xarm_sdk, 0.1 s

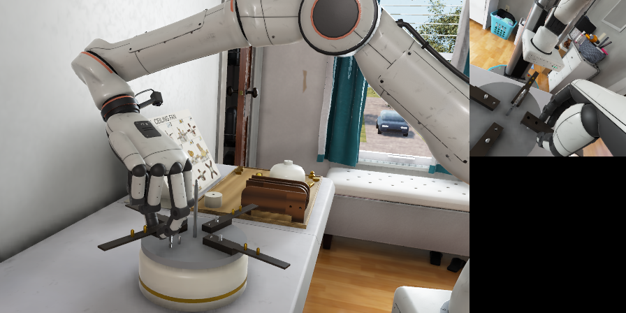R 585 -120 148, 0 1 -100, -84 54 1, 20, tips 21 45 177, 34 85 178, 9 86 177, -14 61 80, -31 59 72. Base. Camera 402 541 432, 9 -97 -23, -99 -10 5
arm.set_servo_cartesian([585.3, -120.2, 148.1, 179.4, 0.6, -123.0])
arm.set_gripper_position(122)
arm.move_thumb(21.4, 44.6, 176.6)
arm.move_index(33.6, 85.2, 177.8)
arm.move_middle(8.8, 85.5, 177.3)
arm.move_ring(-14.0, 61.4, 79.5)
arm.move_little(-30.8, 58.9, 72.3)
base.move(0.0, 0.0, 0.0)

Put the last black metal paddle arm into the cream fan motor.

arm.set_servo_cartesian([584.4, -119.7, 143.3, 179.5, 0.6, -122.8])
arm.set_gripper_position(28)
arm.move_thumb(22.4, 58.2, 172.9)
arm.move_index(32.5, 78.1, 175.5)
arm.move_middle(8.5, 79.2, 174.5)
arm.move_ring(-14.3, 61.1, 79.5)
arm.move_little(-30.2, 58.9, 72.4)
